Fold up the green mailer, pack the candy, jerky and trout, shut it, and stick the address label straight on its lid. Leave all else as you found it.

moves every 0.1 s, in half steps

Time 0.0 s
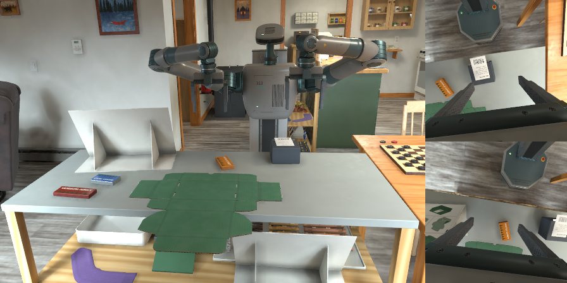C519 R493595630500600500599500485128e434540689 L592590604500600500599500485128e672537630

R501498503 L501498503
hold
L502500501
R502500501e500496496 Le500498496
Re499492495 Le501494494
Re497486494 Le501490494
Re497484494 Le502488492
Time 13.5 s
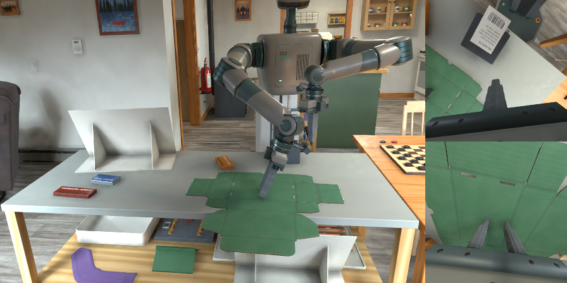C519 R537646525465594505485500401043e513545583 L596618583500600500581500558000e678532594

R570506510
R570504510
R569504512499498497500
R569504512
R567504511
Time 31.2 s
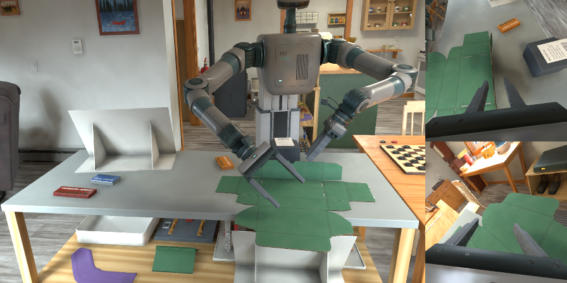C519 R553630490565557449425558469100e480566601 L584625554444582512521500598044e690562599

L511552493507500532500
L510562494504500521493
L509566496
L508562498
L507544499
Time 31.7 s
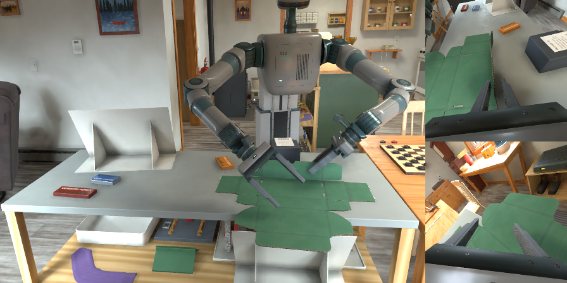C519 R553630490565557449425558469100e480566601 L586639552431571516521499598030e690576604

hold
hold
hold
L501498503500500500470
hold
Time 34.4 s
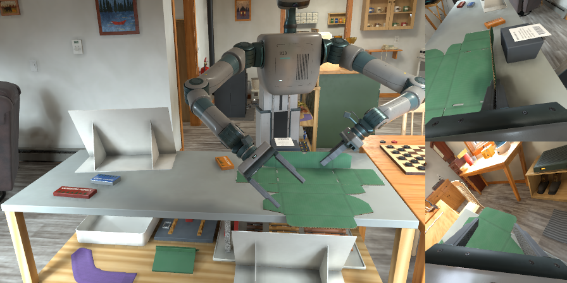C519 R553630490565557449425558469100e480566601 L605642577430571510514500599003e720577621

R504508500500490500500 L505488503501500510500
R507518499500480500500 L508478502503500523500
R513528498500474500500 L510468499504500530500
R516528500500472500500 L510466499504500532500e516532532
R528518500500480500500 L507474499e510522522
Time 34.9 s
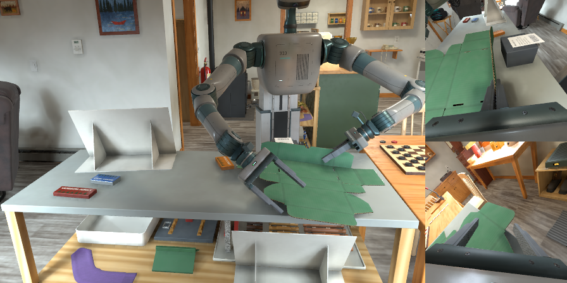C519 R555634489571557459430558459100e488571598 L607637577420559512515500599003e722581625

R538508498 L504484500501498514500e505514512
R549500496
R549496496 L499498502501500503500
R535492499 L495508504500500491500
R515488502 L494520503498500480500
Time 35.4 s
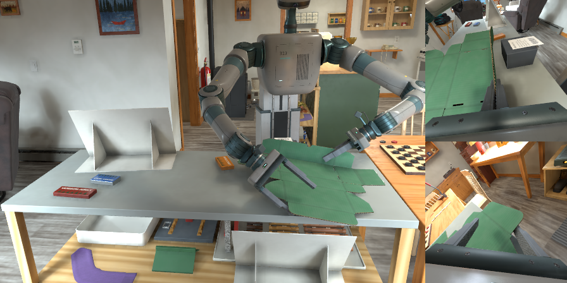C519 R563635488572557461431558457100e495573595 L607637577419557511514500599003e723582626

R500486504 L491526504495500472500
R494484506 L491528504496500470540
L494520503497502477540
L498510503498502487540
L501504503499502495534
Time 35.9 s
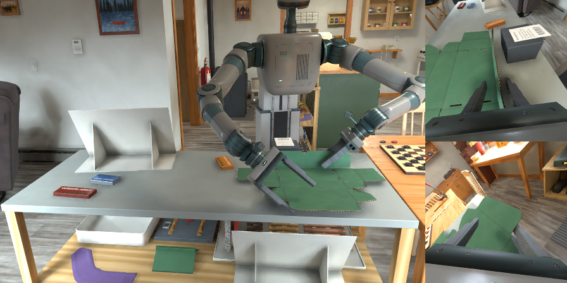C519 R563633488572557461431558457100e494571595 L605642577430570510514500599068e720576620

R501496503
L501498503500500500500
hold
L500506500
R501492505 L500516500
R501468514496494502500 L500524500
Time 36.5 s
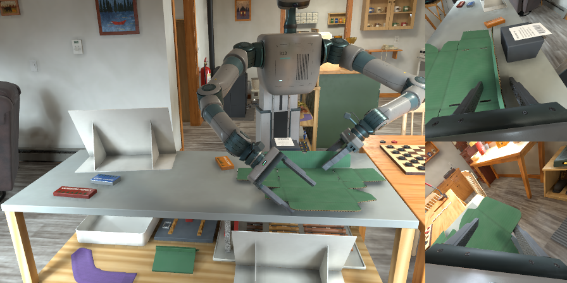C519 R563633488572557461431558457100e494571595 L606643577430571510514500599076e719577620

R499440527491486504500 L500526500
R499414543485478505500
R497404554482470508500e448448514 L501514503
R497404565478464510500
R496404571475460511500
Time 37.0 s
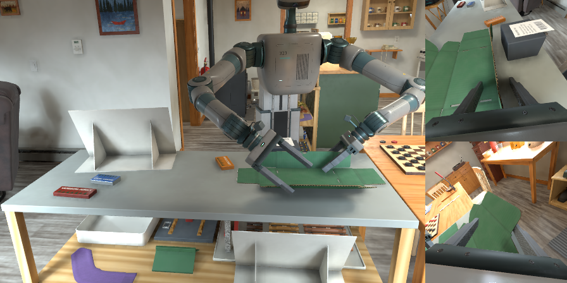C519 R562619495575557466435551444100e483563598 L606645576429570509514502599076e719578621

R496408580473458510500
R497412586474458508500
R498418593473458507500
R499424598473458507500
R499432603474458506500
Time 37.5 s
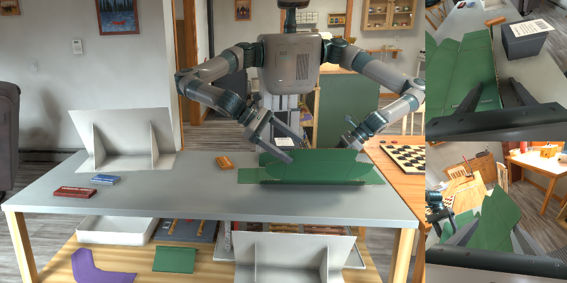C519 R561602512579557477452534419100e470555605 L605645576429570509514502599076e719579621

R500438606474458506500
R498446609472458505500
R497454614473458503500
R500464622473456503500e456490544
R500474625474458501491
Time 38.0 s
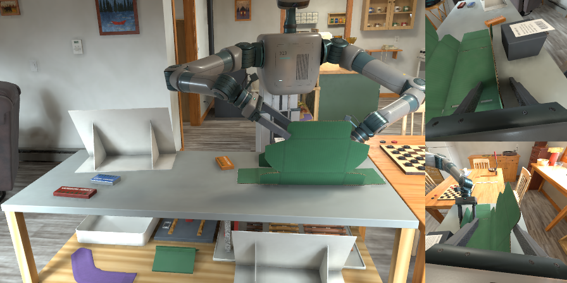C519 R561590534581557489477515404100e459552615 L605645576429570509514502599076e719579621

R502498618476462502500
R502528602481468501483
R501572563
R500608525496490500485
R502632497500498500500
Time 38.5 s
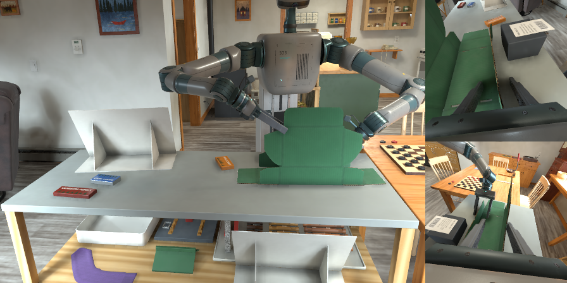C519 R560597553582557499499500400060e454556622 L605645576429570508514502599076e719579621

R503642483502502501485e526560487
R501644478502504501500e531560483
R500642475499506502485
R501634473499514502500
R502624471499520502489
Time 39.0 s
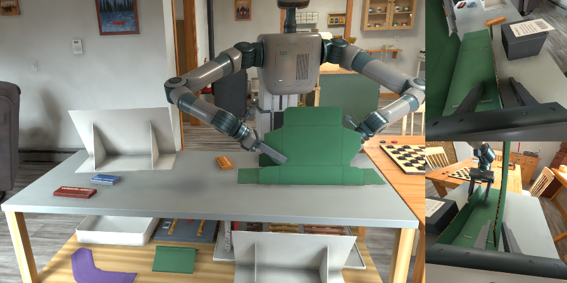C519 R560623549582557498497500400030e459568620 L605645576429570508514503599076e719579621

R502606476500520500500
R502584480500516500500
R500554488
R500528496
R501510498501502503500
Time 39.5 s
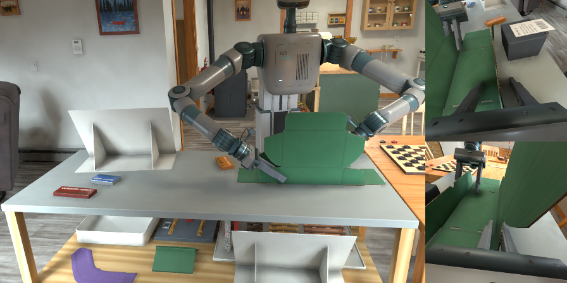C519 R560642545582556489487500401020e462577621 L605645576429570508514502599076e719579621

hold
hold
R503498502500500500480
hold
hold
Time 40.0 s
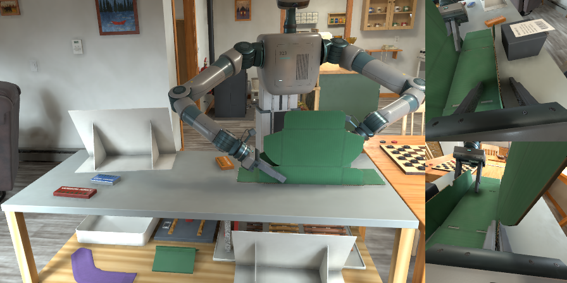C519 R561643545582557489486501401003e462577621 L605645576429570509514502599076e719579621

hold
hold
hold
L523490504505500496500
L547470502504500493495
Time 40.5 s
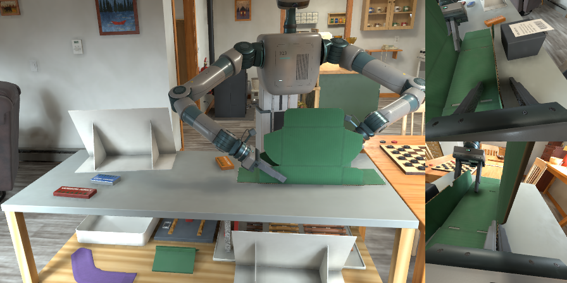C519 R561643545582557489486501401002e462577621 L607645576430570509514501599076e719578621

L584466495502500488500
L611468487498500478496e547442515
L631482485497502473500e547440518
L638488480496502470496e540440514
R501498503 L635492469496502470500e531450511
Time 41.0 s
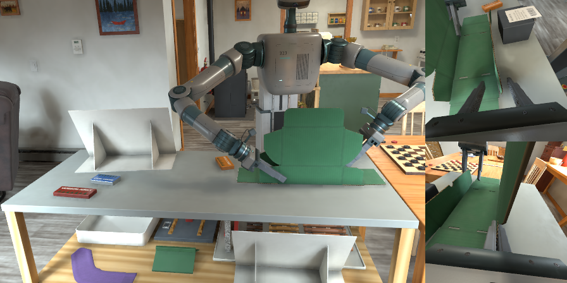C519 R561643545582557489486501401002e462576621 L631640573441581508515501599064e729568625

L621492454497500473500e516456500
L579494423498500480500
L535494394
L499496373
L483496364
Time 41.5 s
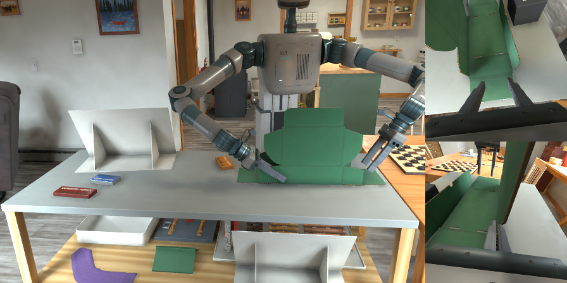C519 R561643545582557489486501401002e462576621 L643639554450586508515500599064e725563619

L472498364
L459500371499500502500e364506415
L434500405500500512500
L414500444502500522500
L412498501502500529500
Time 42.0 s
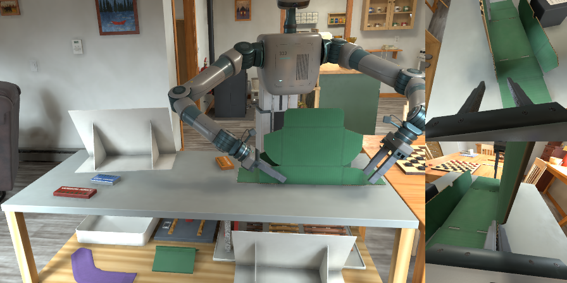C519 R560643545582557489486501401002e462576621 L631639533444582510516499599064e702565605

L425500547502498529500
L459498585502498522500
L483498606500498516500e584524555
L482502612501500514500
L464510608503500515500
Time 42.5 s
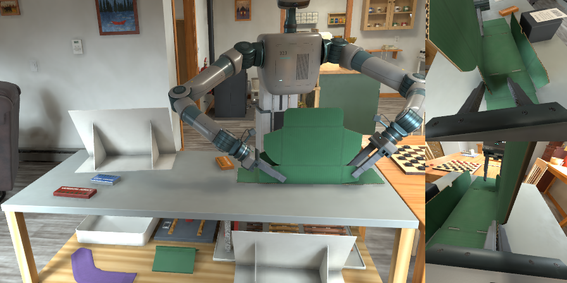C519 R560643545582557490487501401002e462576621 L623639550433574509515501599064e712572613

L431516576504502521500
L414520534505502524500
L418516486
L438512455502500513500
L464506459
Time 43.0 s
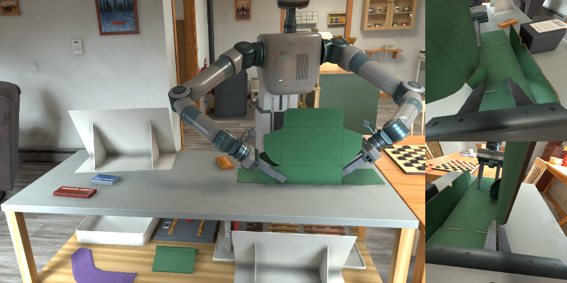C519 R560643544582557489486501401002e462576621 L608643552425565511515500599063e708580614

L488502477
L522492501
L557482514499500497500e538484515
L589478514498500487500e556462516
L609476507496500475500e559442510
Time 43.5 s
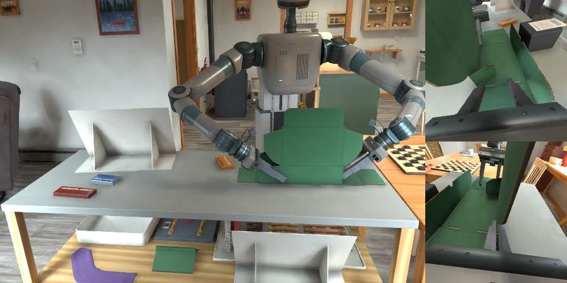C519 R561642545582557489486501401002e462576621 L614641551426566511515500599064e710579615

L616480502495500465500e551430504
L616484502493500459493
L608488529494500462500
L593494562496500468495
L578498597497500477500
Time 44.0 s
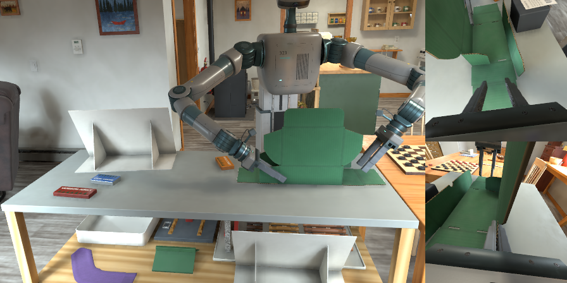C519 R561643545582557489486501401002e462576621 L638639557446584507515501599052e723565619

L561500620499502486500
L543504635500502491500e578480572
L523504637
L484506625
L448506599
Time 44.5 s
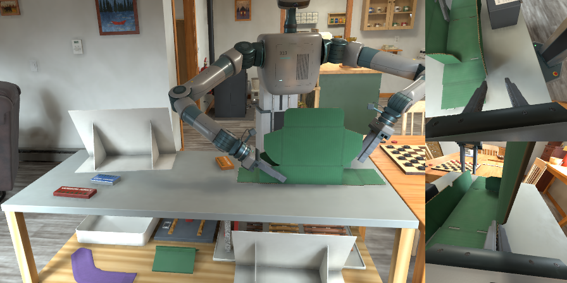C519 R561642545582557489486501401002e462576621 L644640583451587507515501599052e738561633

L422506548
L413504492
L419500444
L425498418e418506421
L419496424
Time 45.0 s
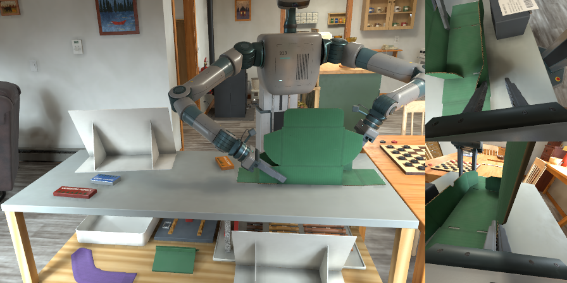C519 R560643544582557489486501401002e462576621 L628641577451587508515500599051e729564624

L407496445
L404500475
L412502496
L440504507
L469502510499498502467
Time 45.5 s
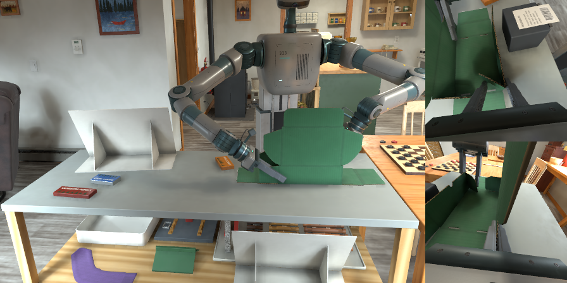C519 R560643545582557489486501401002e462576621 L611641573451587508515500599052e715566613

L488500509
L498498512
hold
L499498506
hold
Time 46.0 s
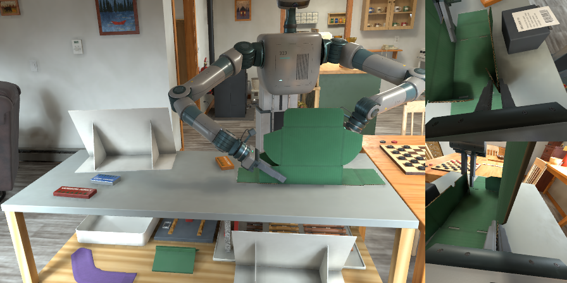C519 R560643545582557489486501401002e462576621 L610641574450586508515500599019e715566613

L503498502500500500520
L525494496
L552488490500500500516
L581478484e545480526
L599466480497504501494e555474533
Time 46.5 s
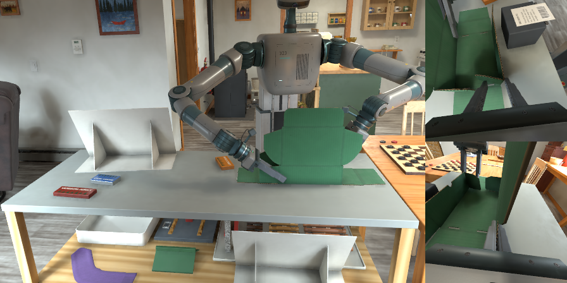C519 R560643545582557489486501401002e462576621 L618639572450587508515500599049e719565615

L600460479491514504500e554474535
L591458478486524508493
L581460479481534510500
L577460477480538511489
L572464479477540512500
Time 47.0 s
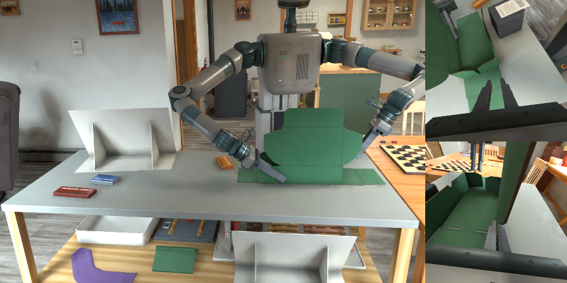C519 R560643545582557489486501401002e462576621 L636631567447584508533512593026e729561623

L566468480475538511488
L561472482475538511500
L561476482475538511486
L561482482475538511500
L560490484474538513500
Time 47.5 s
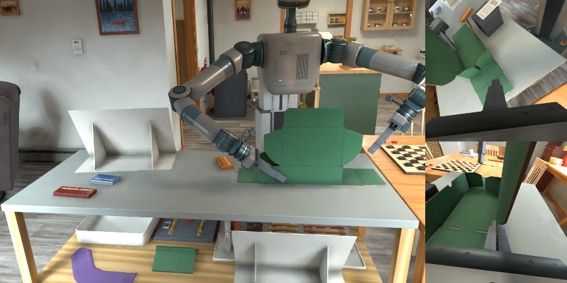C519 R561642545582557489486501401002e462576621 L648626563443581508553529579000e734561628

L554502487473538510500
L547512490472538509500
R498490503498500492500 L543522493472538509500
R497482505496500484500 L541528496472538509500
R494476506495500476500 L539536497472538509500
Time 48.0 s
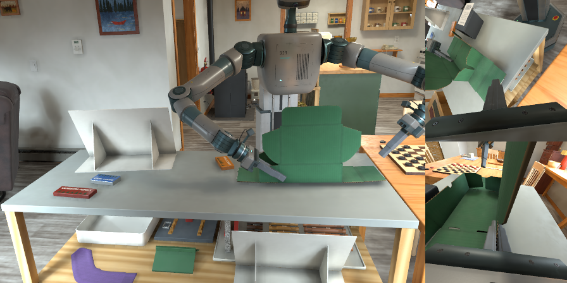C519 R560642545583554489486501401002e462577622 L658629561439579509569547555000e736565631

R494474506496500475500 L537538500472536509500e497524505
R496480502 L532538500472534509500
L531534499475530507500
R501494503499500495500 L521524500484520504500
hold
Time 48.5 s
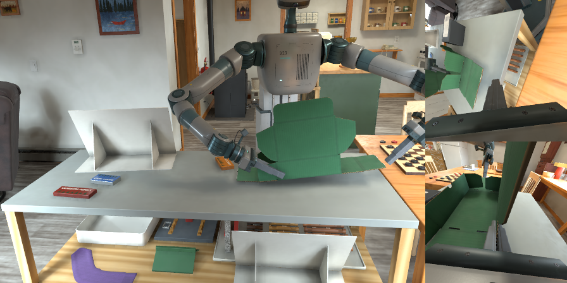C519 R559639545589545488486501401002e461581625 L665636560436577509575559528000e736570633

hold
hold
hold
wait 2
L489502503493508501500
L476506505487514502500
